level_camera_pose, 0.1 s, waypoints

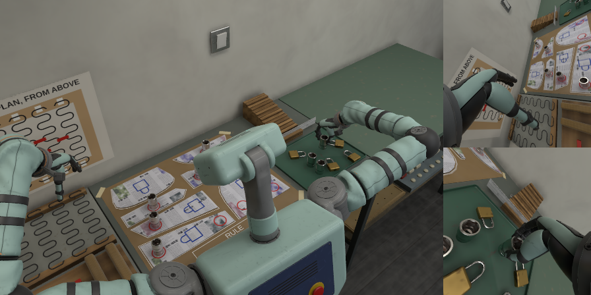R 365 926 1107, 0 100 0, -61 0 80, 26, tips 13 20 105, 18 58 105, 3 59 105. L -399 659 643, 0 100 0, -13 0 -99, 81, tips 13 10 103, 18 -89 104, 3 -90 105. Base. Camera 1800, -2 65 76, 100 3 0
R591731527500600500439500580026t500500500i500500500m500500500 L400665411500600500487500401081t500500500i500500500m500500500 B500500500

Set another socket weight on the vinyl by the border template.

R584724519500600500434500575011t501513497i500493498m500496499
